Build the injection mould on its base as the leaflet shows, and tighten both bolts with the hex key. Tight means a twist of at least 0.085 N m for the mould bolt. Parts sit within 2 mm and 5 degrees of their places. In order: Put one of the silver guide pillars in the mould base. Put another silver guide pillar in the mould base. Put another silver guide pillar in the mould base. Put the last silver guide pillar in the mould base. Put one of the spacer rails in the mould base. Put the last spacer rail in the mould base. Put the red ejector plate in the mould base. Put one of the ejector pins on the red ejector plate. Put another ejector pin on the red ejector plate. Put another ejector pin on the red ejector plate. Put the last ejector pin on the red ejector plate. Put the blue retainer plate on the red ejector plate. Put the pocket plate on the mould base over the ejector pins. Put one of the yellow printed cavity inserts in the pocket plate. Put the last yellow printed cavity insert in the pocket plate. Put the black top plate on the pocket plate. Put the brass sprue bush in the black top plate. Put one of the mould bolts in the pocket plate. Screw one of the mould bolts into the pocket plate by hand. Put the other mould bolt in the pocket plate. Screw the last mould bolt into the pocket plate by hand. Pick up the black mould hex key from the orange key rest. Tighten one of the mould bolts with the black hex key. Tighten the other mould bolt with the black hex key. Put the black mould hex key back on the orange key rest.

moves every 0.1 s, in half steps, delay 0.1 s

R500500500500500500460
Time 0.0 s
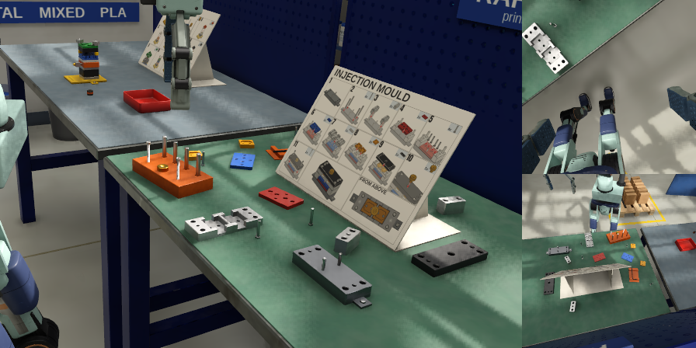C523 R472561456500600500520500402138e394467489

R505500509500500500460
R515500524500500500460
R535500552500500500460
R555500581500500500460
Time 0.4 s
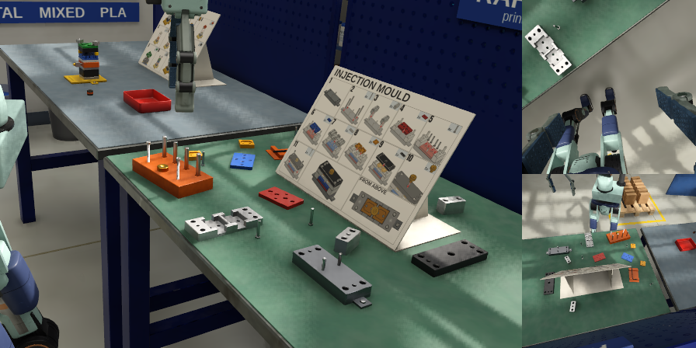C523 R476561462500600500520500402104e396467490

R566500600500500500460
R571502608500500500460
R573502609500500500460
R573500609500500500463
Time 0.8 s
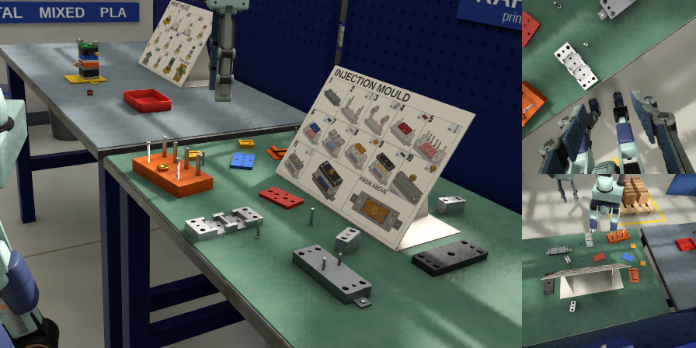C523 R491561485499600499520500402046e407470496

R559500607
R534500602
R490500594502498498500
R443500584
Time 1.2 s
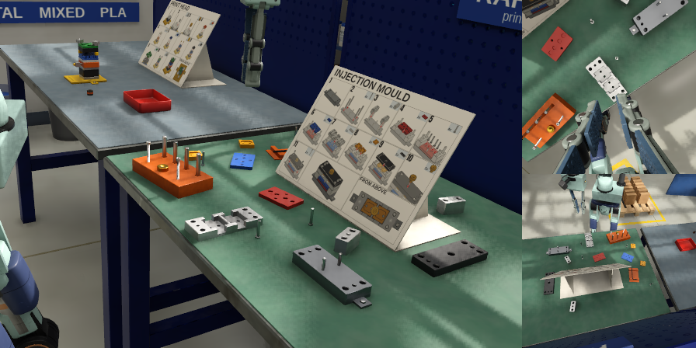C523 R498561507499600499520499402023e413473502

R410498581
R395498578
R395498576
R395500576
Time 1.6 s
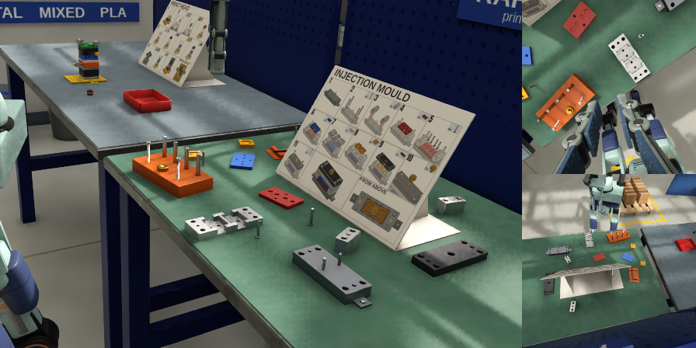C523 R477561525501600500521499402023e396468501

R401508578
R413520578
R436546581
R460574580
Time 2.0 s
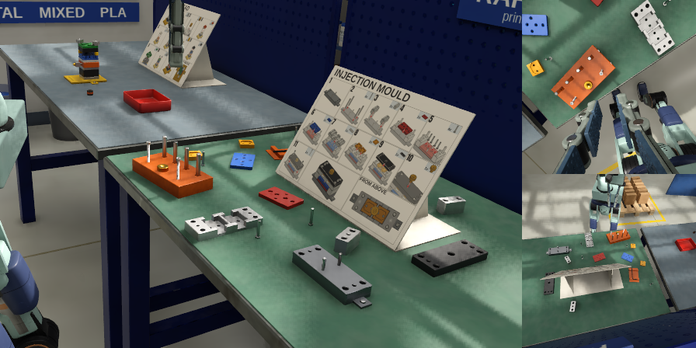C523 R459566542501600499521499402023e388466500

R476592580
R484598581
R486600580
R487604582
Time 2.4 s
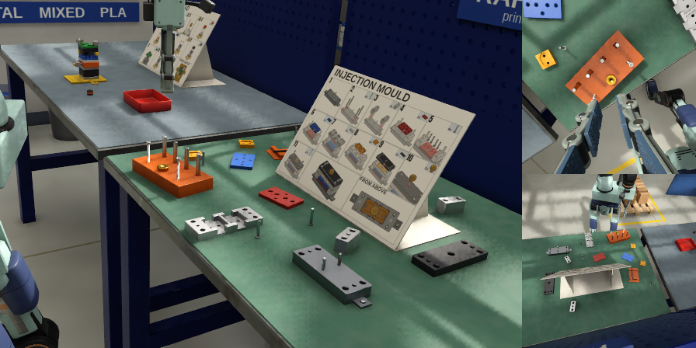C523 R454587560500600499521499402023e399470512

R490598576
R490592564
R494572543
R499546522
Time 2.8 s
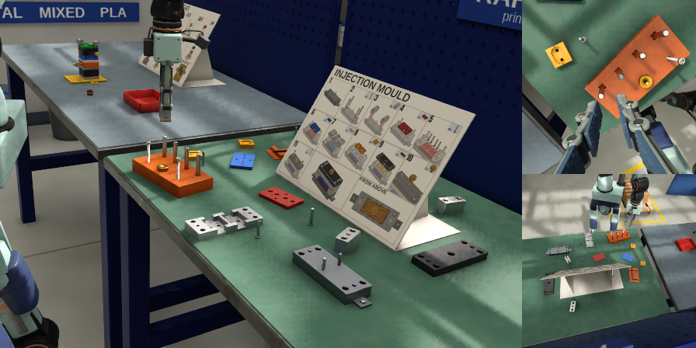C523 R452607574500600499521499402023e408478526

R501520508
hold
hold
R502500500
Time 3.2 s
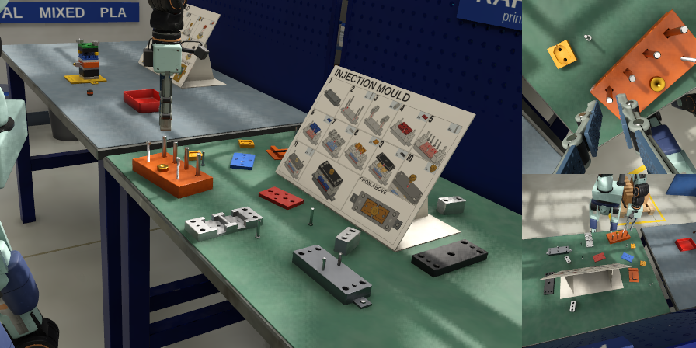C523 R452609575500600500521500402023e409479528

hold
R502504498
R500510498
R500520498
R500532500
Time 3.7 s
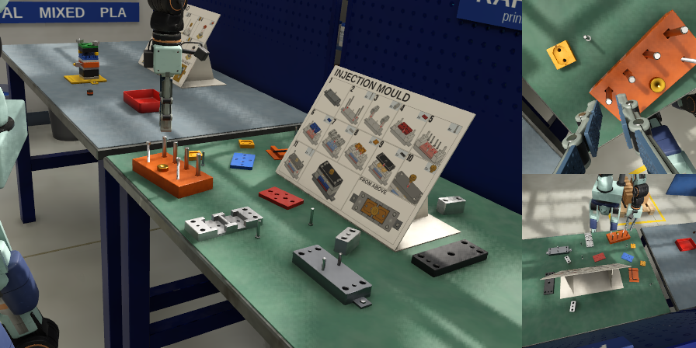C523 R452611575500600500521500402023e410480529

R500538500
R500538500502500500500
R500532500
R500522500
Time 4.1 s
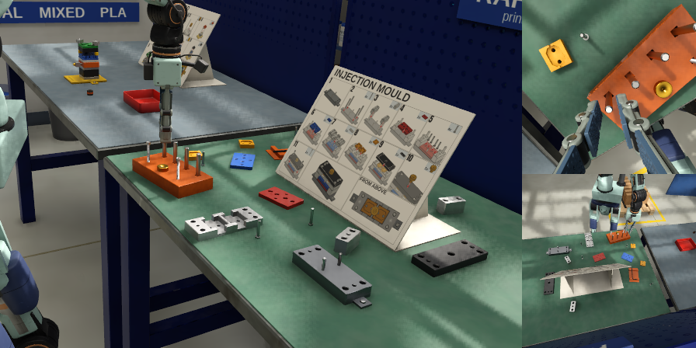C523 R452619575500600500521500402023e414483532

R500512500
hold
hold
R500500500500500500477
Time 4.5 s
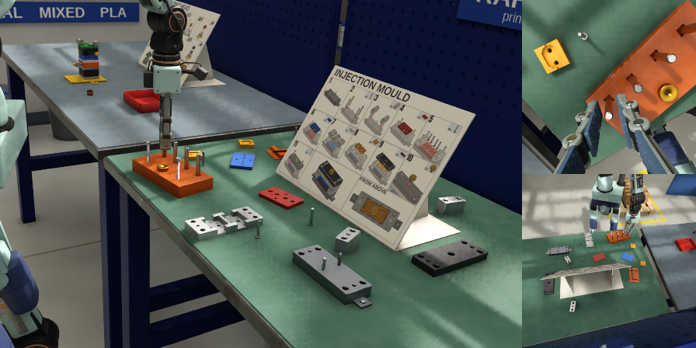C523 R452621575500600501521501402023e415484533

hold
hold
hold
hold
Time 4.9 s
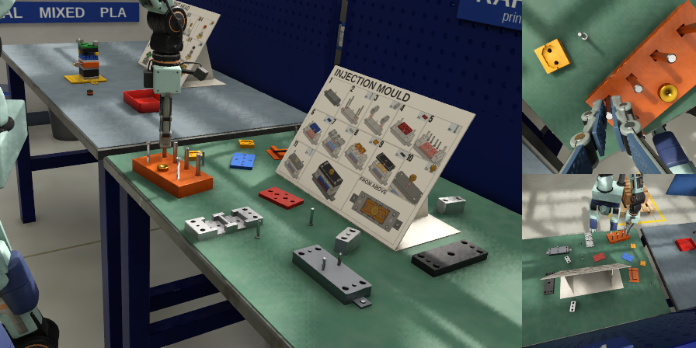C523 R452621575500600501521501402009e415484533

hold
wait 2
R500490500
R500476500
R500458498
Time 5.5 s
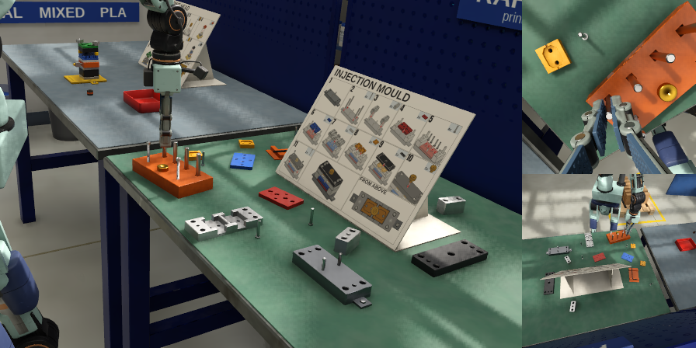C523 R452619575500600501521501402009e413483532

R499446494
R500448466
R499458432
R497472402
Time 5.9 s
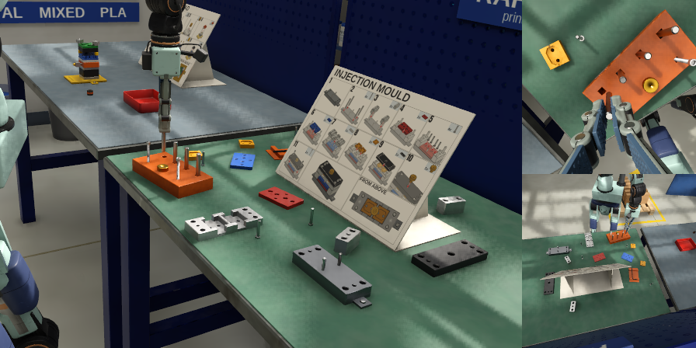C523 R452608567500600501521501402009e408476523

R496484379
R497490371
R497492369
R495496370
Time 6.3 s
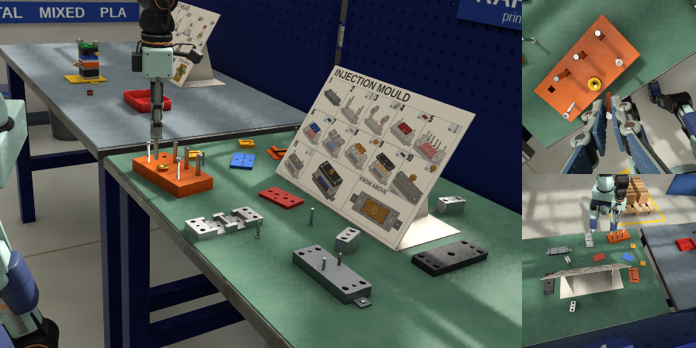C523 R451606540500600502521502402009e401470508

R495498370
R497500371
R497500369
R497500369
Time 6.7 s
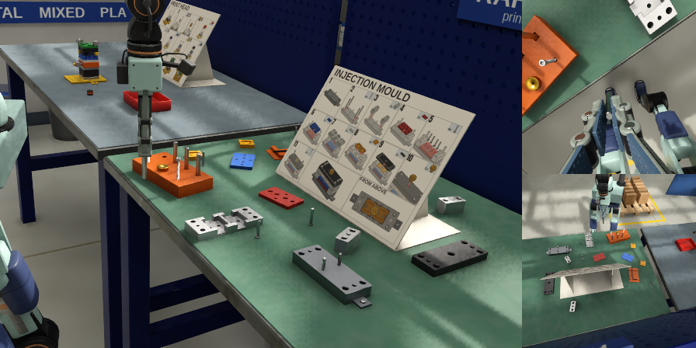C523 R450605511500600502521502402009e396467498

R497500369496500501500
R499500369
R499500369
R499500371
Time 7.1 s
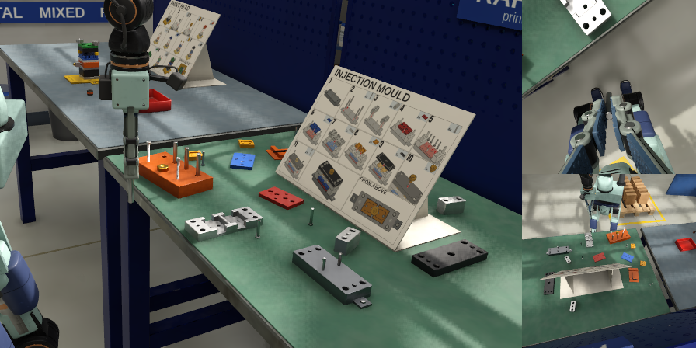C523 R449605483500600501521501402009e395467492

R499500383
R498500411
R501500443
R503500473
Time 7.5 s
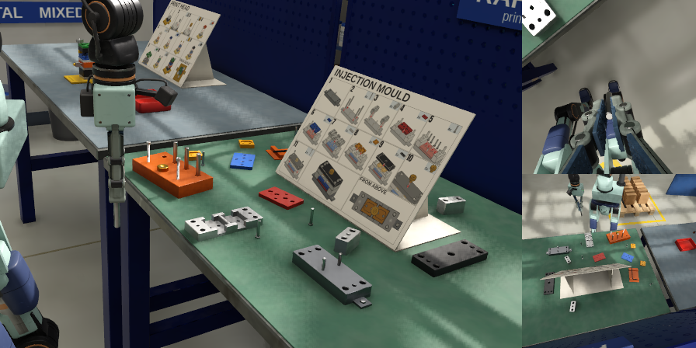C523 R448605463500600501521501402009e398468488

R503500492
hold
hold
hold
R500500500
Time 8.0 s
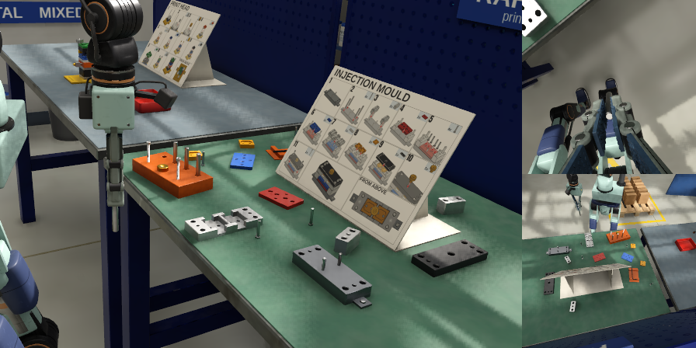C523 R448605462500600500521500402009e398468488

B504497503
B512492510
B521486517
B529480522
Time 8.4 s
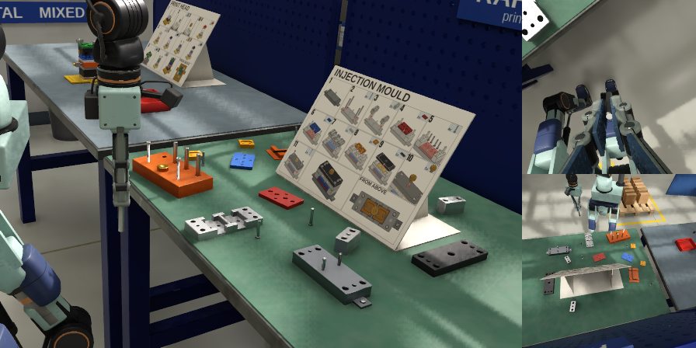C523 R454605462500600500523500403009e403468486

B536475528
B542472532
B546470536
B549468538
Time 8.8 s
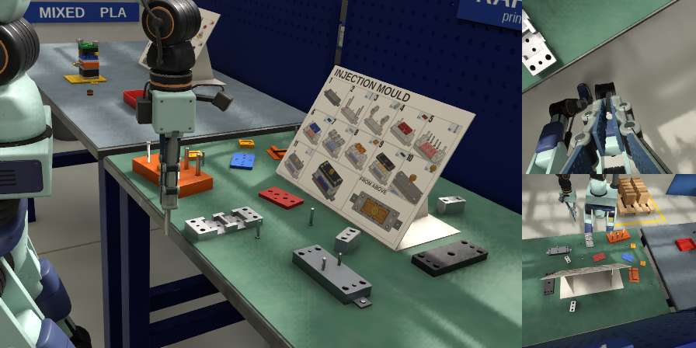C523 R476605463500600500533500405009e424468482

B551467540
B551467539
B549468538
B545470535
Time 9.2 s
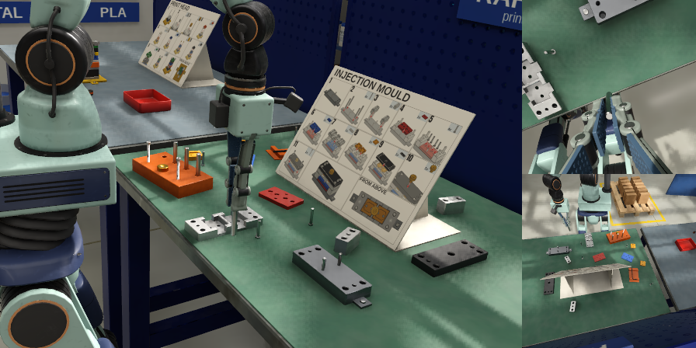C523 R504605467500600500544500410009e450468480

B541473532
B535477528
B528482522
B520486516
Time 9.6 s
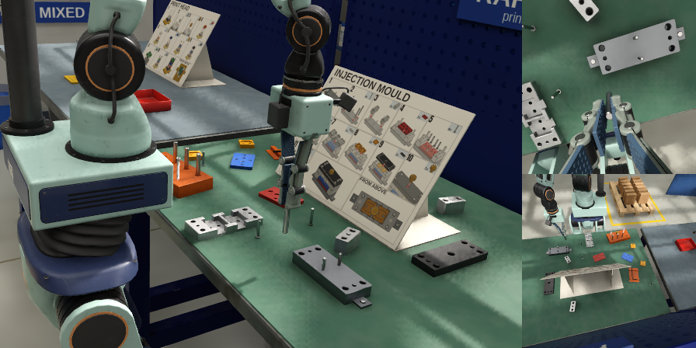C523 R523605472499600500551500414009e468468480

B512492510
hold
hold
hold
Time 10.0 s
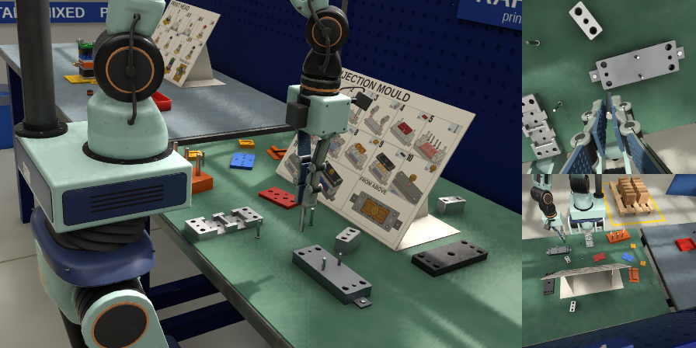C523 R527605473500600500553500415009e471468480

hold
hold
hold
R502492500
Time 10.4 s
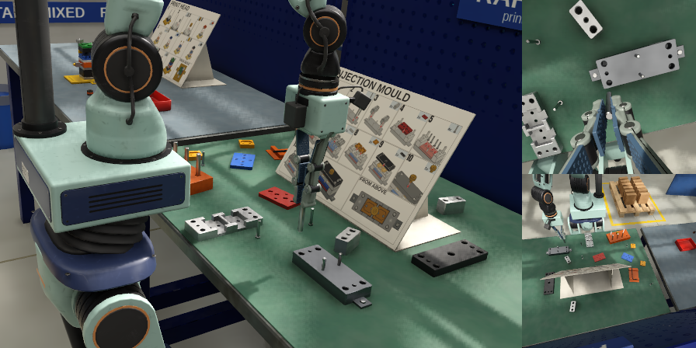C523 R527605473500600500553500415009e471468480

R504486499
R506498499
R506518499
R506542501
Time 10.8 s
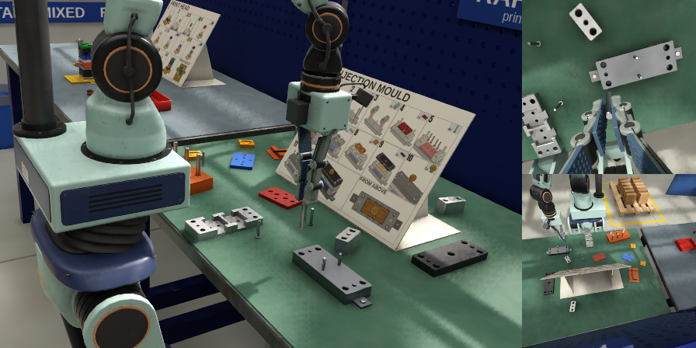C523 R528606473500600500553500415009e473468481

R506556501
R504548499
R500528498
hold
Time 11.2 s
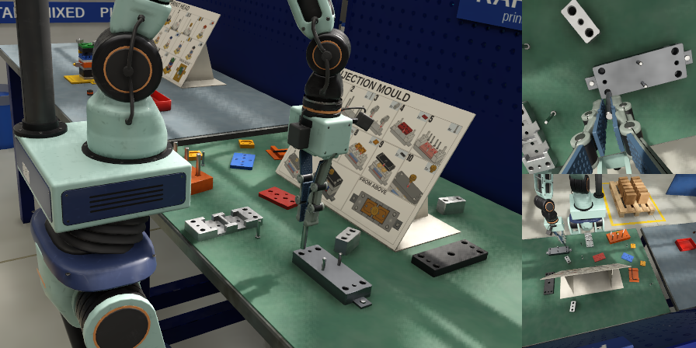C523 R529615473499600500553500415009e483471482

R500502500
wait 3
R500502502
R501506506
R501508504
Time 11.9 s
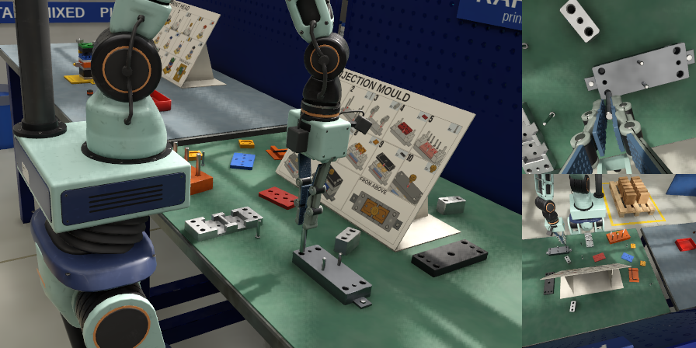C523 R529616473500600500553500415009e483472483

R500510502
R500510500
R500510500
R498510500
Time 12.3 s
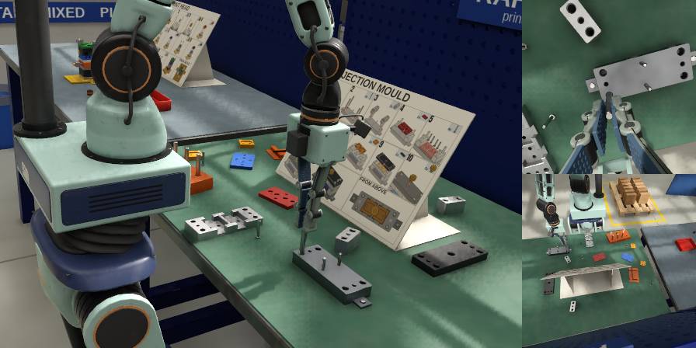C523 R529618474500600500553500415009e486473483

R498512500
R500512500
R500512500
hold
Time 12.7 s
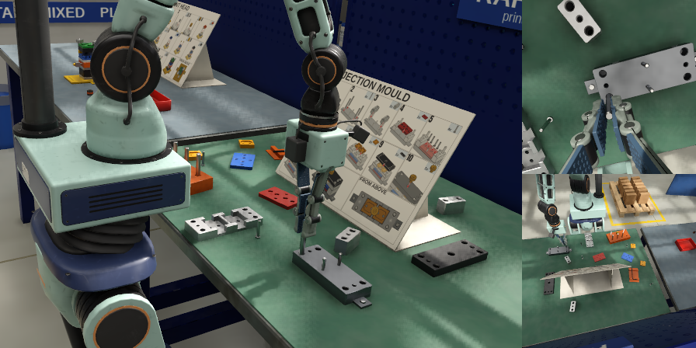C523 R529621474500600500553500415009e488474483

R500500500
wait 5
R500500500500500500510
hold
hold
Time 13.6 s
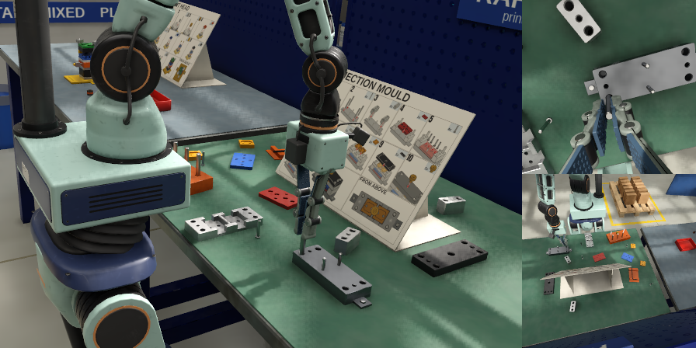C523 R529621474500600500553500415012e488474483

hold
hold
hold
hold
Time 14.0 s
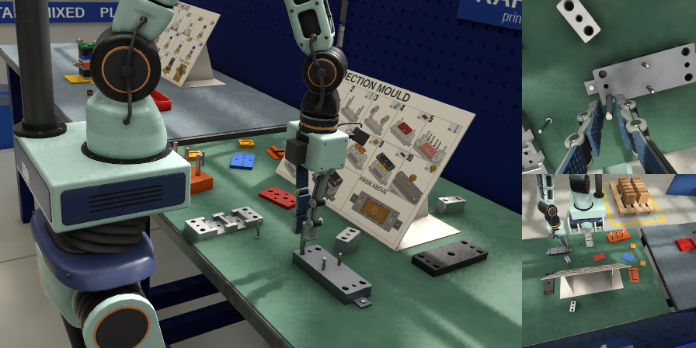C523 R529621474500600500553500415019e488474483

hold
hold
hold
hold
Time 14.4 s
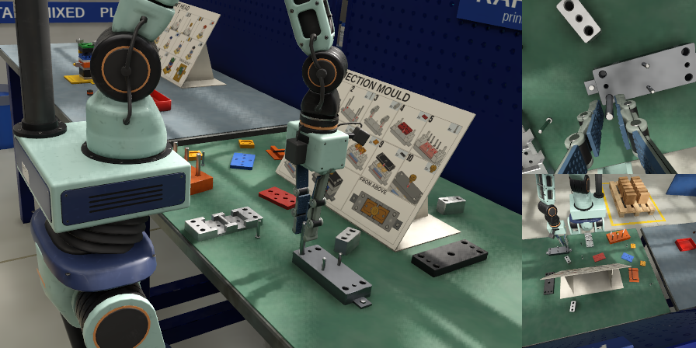C523 R529621474500600500553500415019e488474483

R498490500
R498478500
R500460500
R501446504
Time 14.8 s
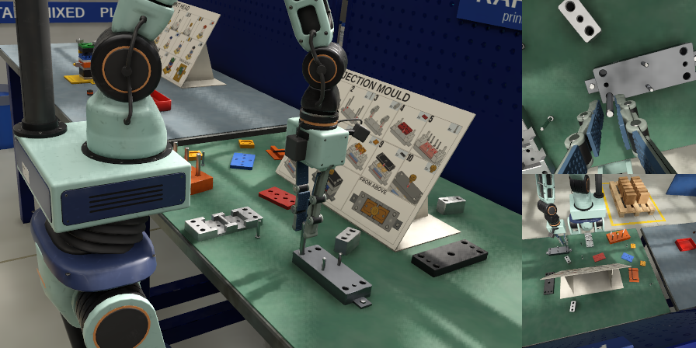C523 R529618474500600500553500415019e483472482

R493444521500502500500
R483450543500504500504
R471468572500508502500
R463486600500512502500
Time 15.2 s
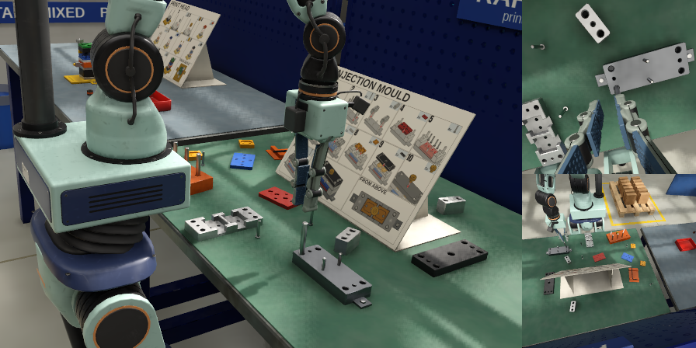C523 R526606480500600500551500414022e470468482

R456496613500512500500
R455500615502512500500
R453500615502512500500
R448500612502514502500
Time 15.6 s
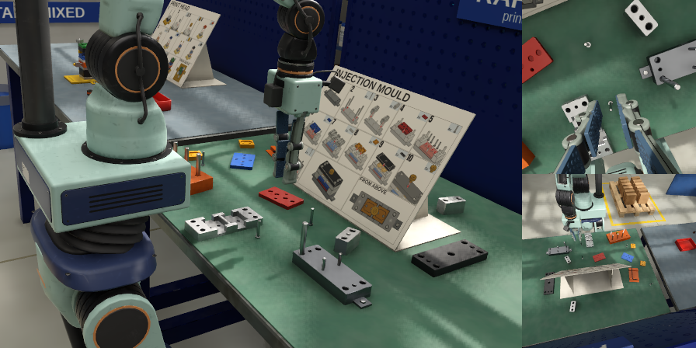C523 R517605505500600500543499410023e465467486

R437500603502514502500
R424502593502512502500
R412502584502512500500
R406500581502514500500
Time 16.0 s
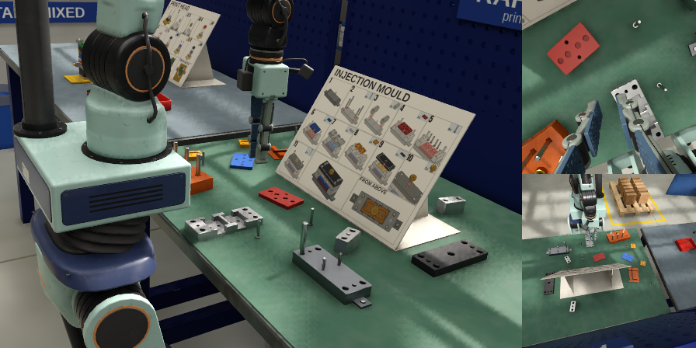C523 R502605527500600499534499406023e461467490

R404500579502514502500
R405502577502512502500
R416508568502512502500
R433516555503510504500
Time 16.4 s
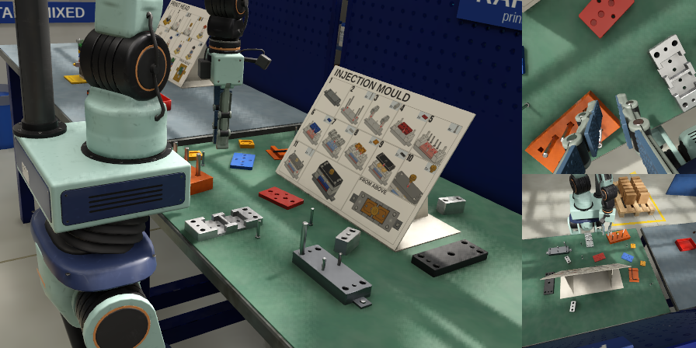C523 R482605544501600499525499403023e458467495

R462518533
R484516516502502502500
R495510505
hold
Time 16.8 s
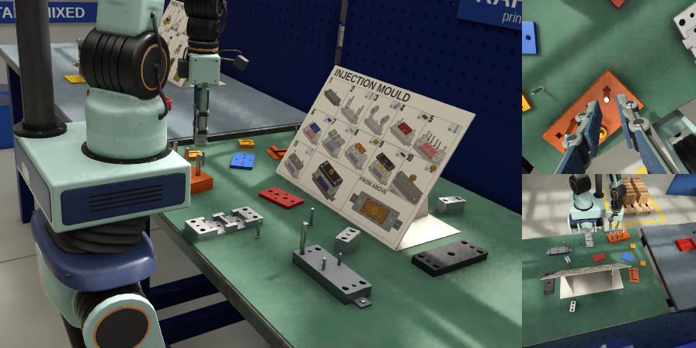C523 R474609550500600500521500402023e459468500

hold
hold
R500506500
R500514502
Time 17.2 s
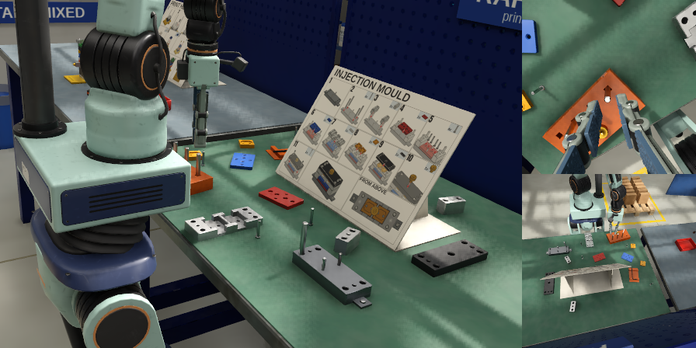C523 R474609550500600500521500402023e459469500

R503526504
R503536504
R500540502
R500538500
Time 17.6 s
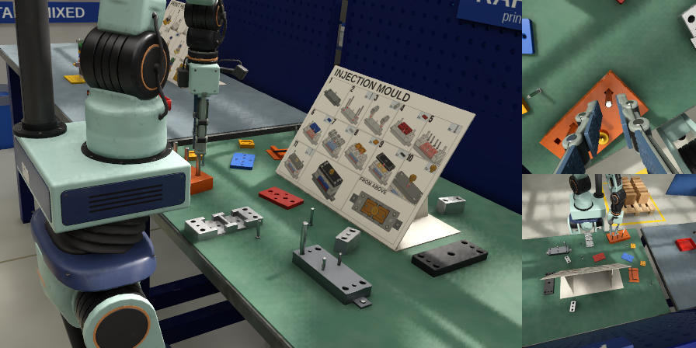C523 R475616551500600500521500402023e462471508

R500528498
R500518498
R500508500
hold
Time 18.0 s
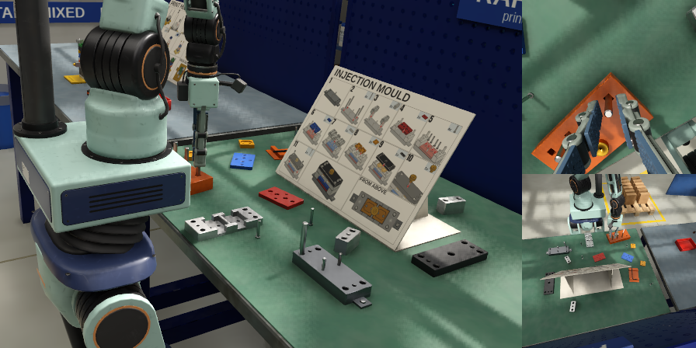C523 R475621550500600500521500402023e463473512

hold
R500500500500500502477
hold
hold
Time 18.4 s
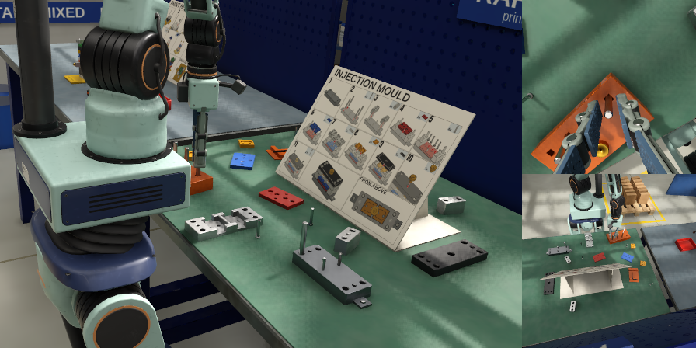C523 R475621550499600500521501402018e464473512

hold
hold
hold
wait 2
R500490500
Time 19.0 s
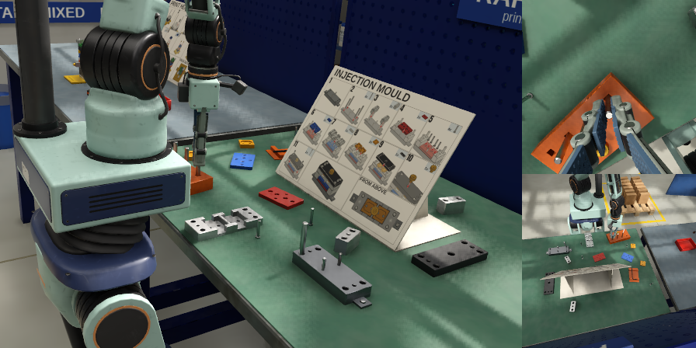C523 R475621550499600500521501402009e464473512

R500476500
R502458500
R506446497
R530452482
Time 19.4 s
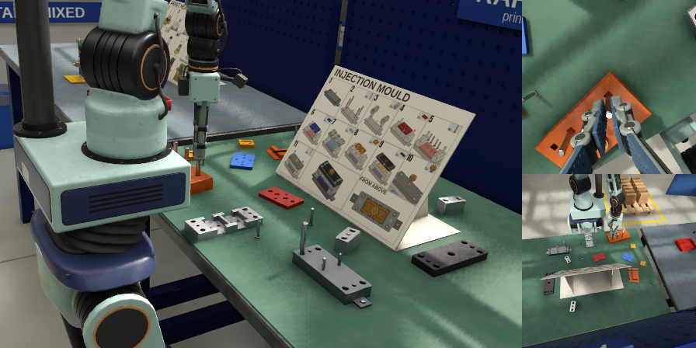C523 R475615550499600501521501402009e461470504

R560466462
R587482442500498500500
R602494432
R609500427498498498500
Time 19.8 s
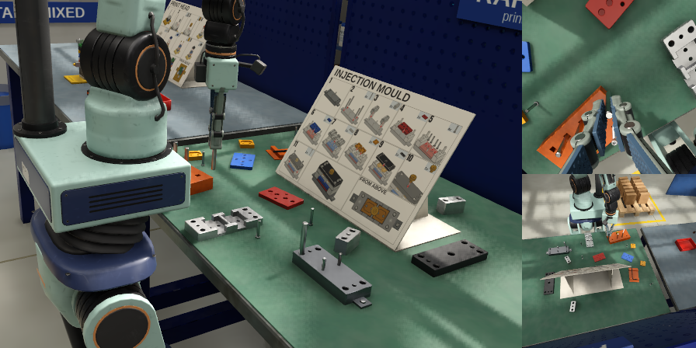C523 R489608541499600501522501402009e463468495

R612502429498498498500
R612502429498498498500
R611500425498498498500
R605500424
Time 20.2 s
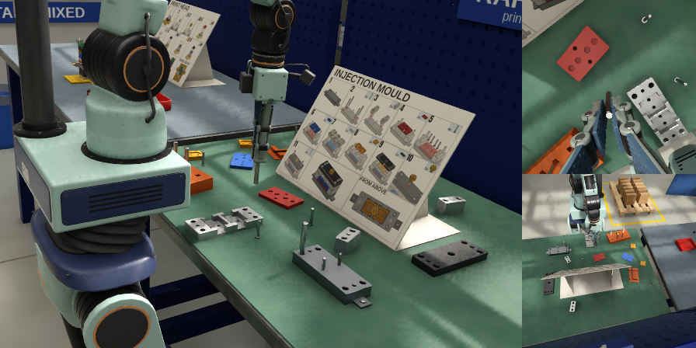C523 R513608525498600501523501403009e471469493

R596502417500496498500
R574502401
R553500386498498498500
R538498376498498498500
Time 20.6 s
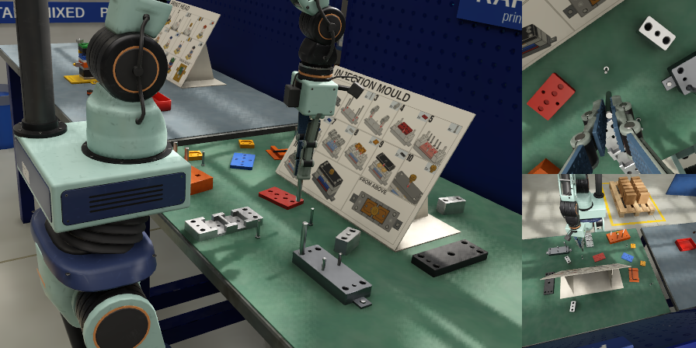C523 R532608504499600501525501403009e479471488

R532500375498498498500
R529502371498498498500
R530500373498498498500
R530500373
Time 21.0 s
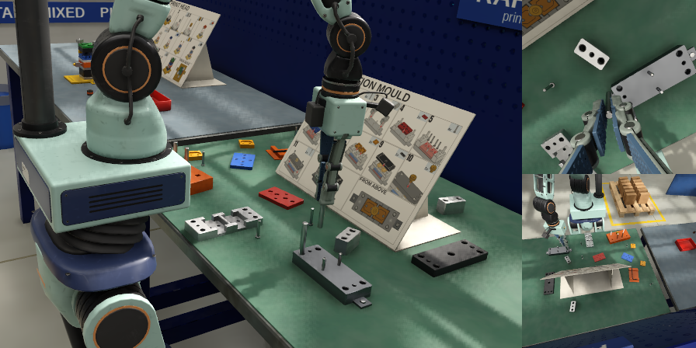C523 R538608476499600501527501404009e483472480

R528504375498498500500
R523516396498496500500
R518528425
R511530458
